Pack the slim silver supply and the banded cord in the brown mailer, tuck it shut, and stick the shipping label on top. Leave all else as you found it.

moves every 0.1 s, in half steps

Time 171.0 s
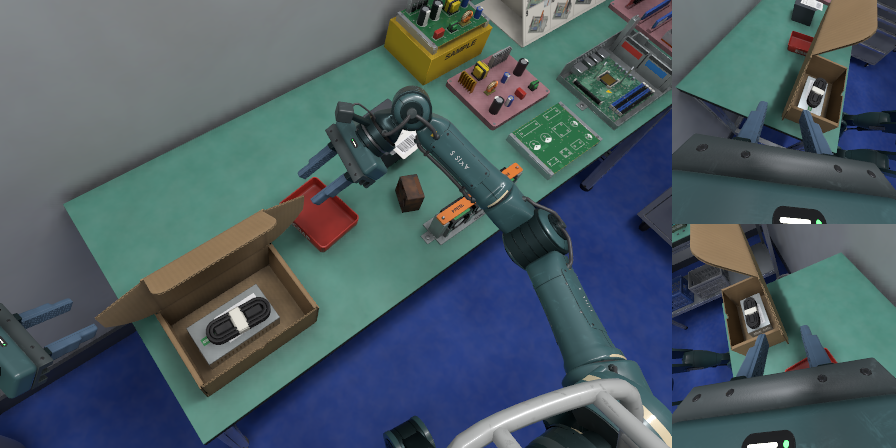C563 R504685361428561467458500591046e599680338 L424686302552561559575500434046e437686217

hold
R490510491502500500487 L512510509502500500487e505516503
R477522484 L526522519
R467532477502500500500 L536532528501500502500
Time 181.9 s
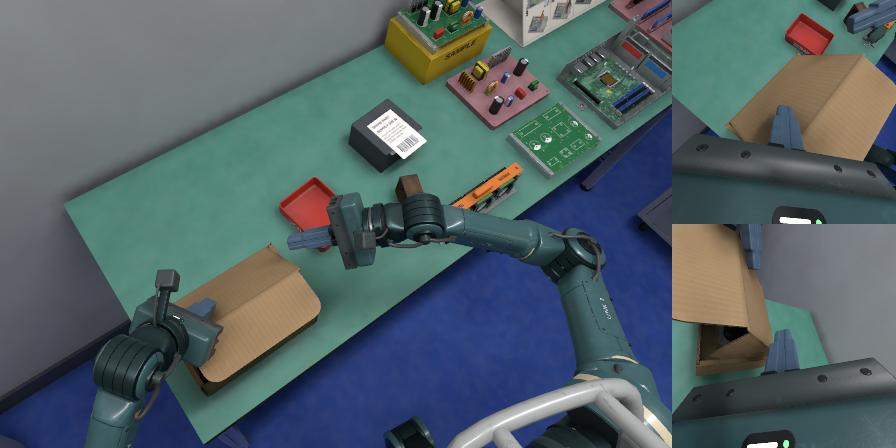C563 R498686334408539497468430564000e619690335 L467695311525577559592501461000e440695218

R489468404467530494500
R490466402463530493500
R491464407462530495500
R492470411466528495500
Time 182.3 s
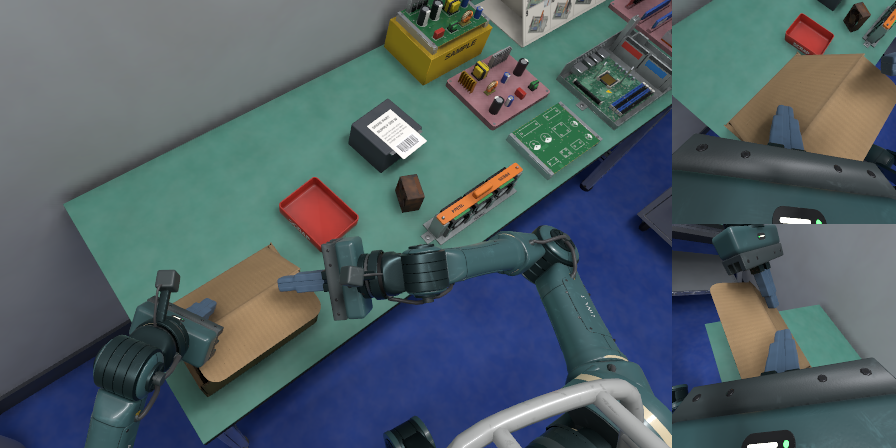C563 R495679313410544505481452585000e607690336 L467695311525577559592501461000e440695218

R495484429474522496500
R498498452483514496500
R504518470490508498500
R507534479494504499500
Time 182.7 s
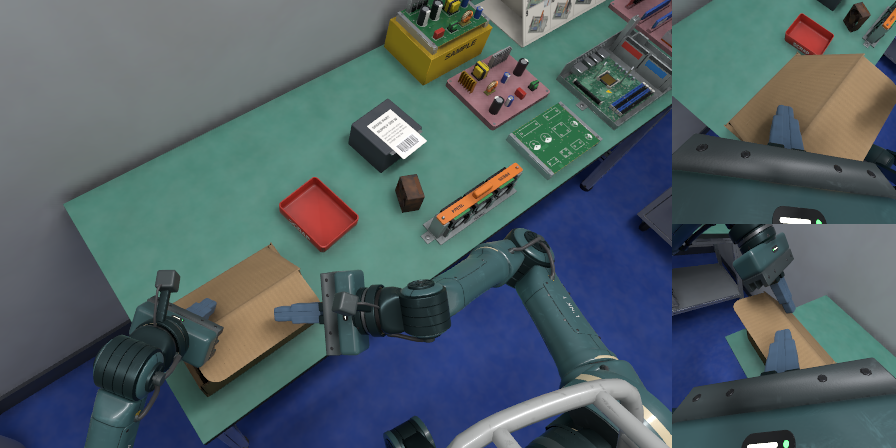C563 R495679303412547508488462592000e597691335 L467695311525577559592500461000e440695218

R508540485
R506538491
R503536495
R503534497
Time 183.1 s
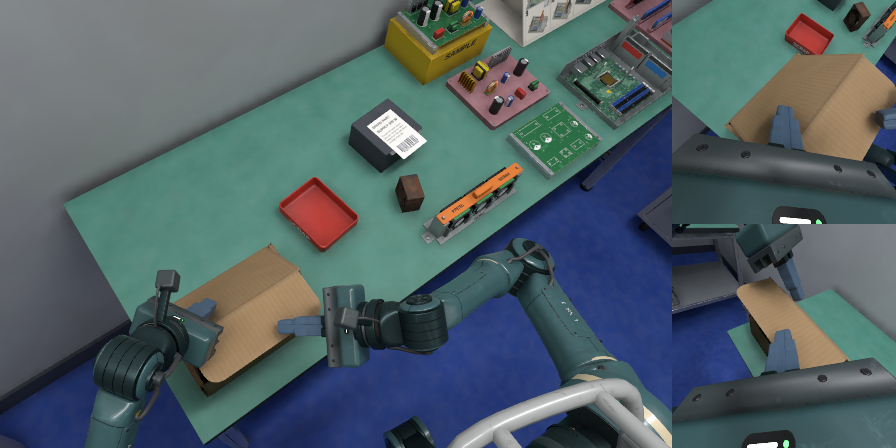C563 R496688301412547508489463592000e599697333 L467695311525577559592500461000e440695218

R500534500
R500534502 L500502498
R497532503500500500500 L500502498
R497532505 L500502498
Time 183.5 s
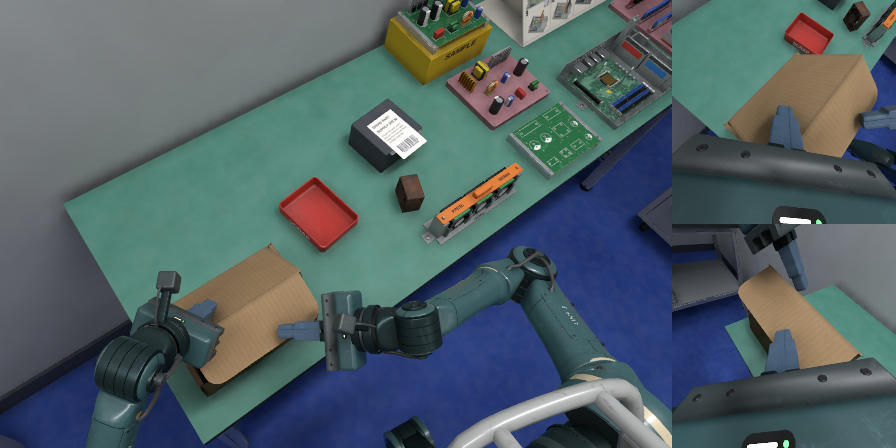C563 R496695301412547508489463592000e602701331 L467696311525577559592500461000e440695217

R494532509 L500502498
R493528511 L500502498
R493528513 L500502498
R490528516 L500502498
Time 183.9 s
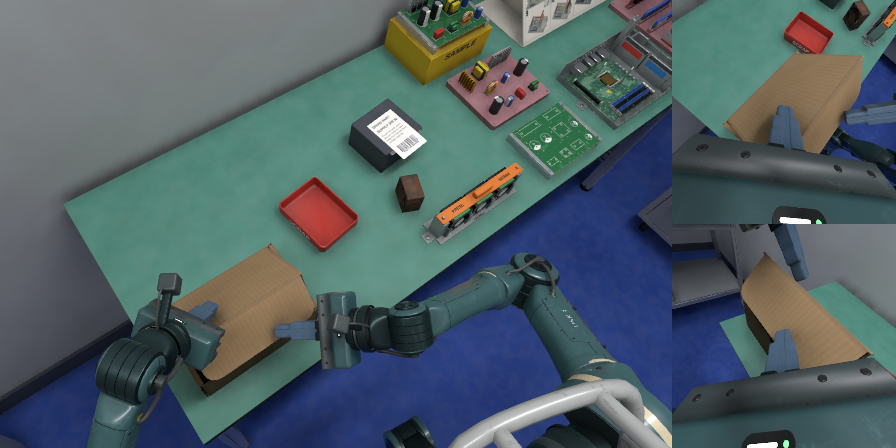C563 R495701303412547508489463592000e604704330 L468696310525577559592500461000e440695217

R487526517 L500502498
R487522519 L500502498
R484520523 L502502499
R484518523
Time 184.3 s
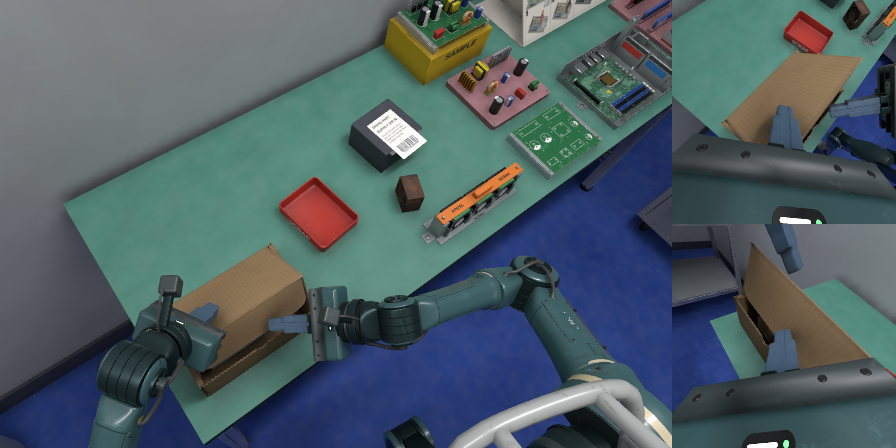C563 R491706307412547508488463592000e605706329 L468696310525577559592500461000e440696216

R490512516 L500502500
R496506507
hold
hold
R500508502 L502506499
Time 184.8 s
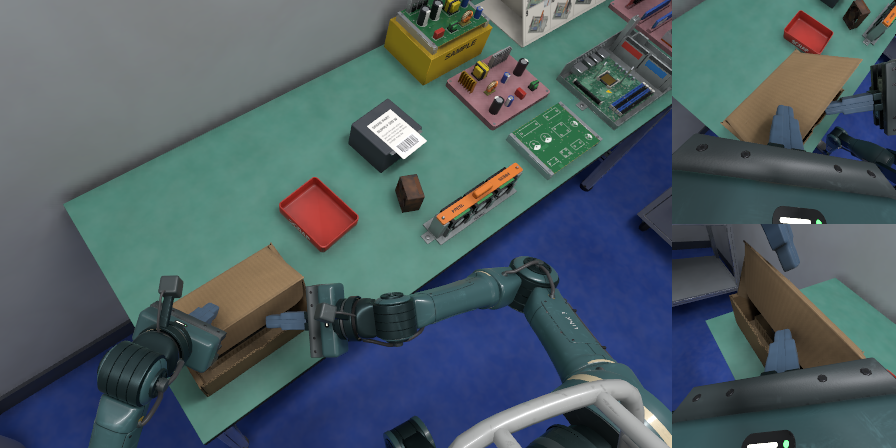C563 R491707309412547508489463592000e605706329 L468697310525577559592500461000e440696216

R500516500 L506512493
R502522500 L509516490
R502526500 L509516490
R500524500e506504500 L506514491
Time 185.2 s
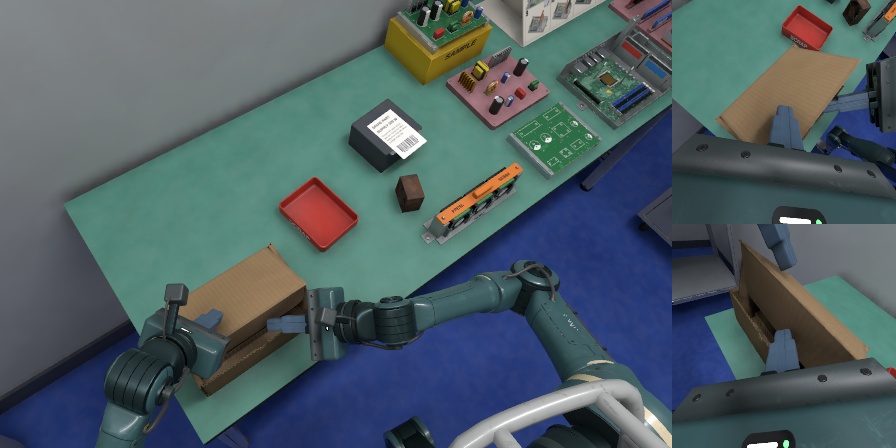C563 R491711308412547508489463592000e606708327 L470700308525577559592501461000e441697213

R502516499e506500501 L504514493
R513504491e509504498 L504518491
R523492483 L507524489
R529474483 L507528487
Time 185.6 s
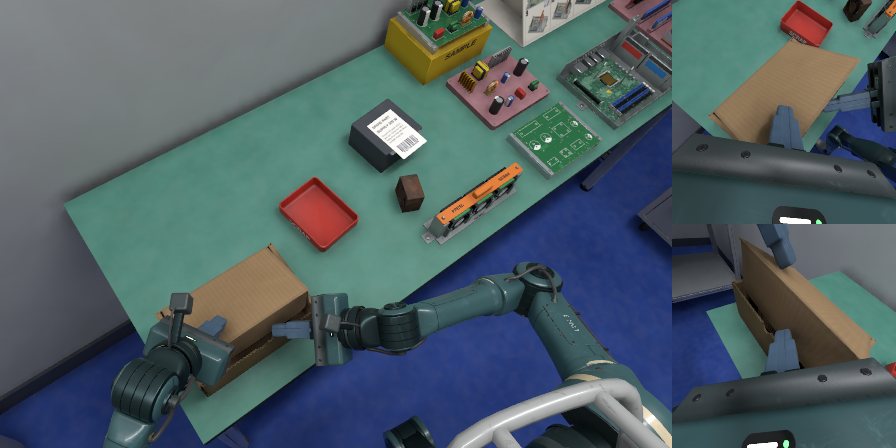C563 R494712306412547508489463592000e608709327 L471703306525576560592501461000e441699210

R530464487 L507528489
R529458491 L507528489
R528458497500500500540 L506528491
R527476515505498495540 L506528491
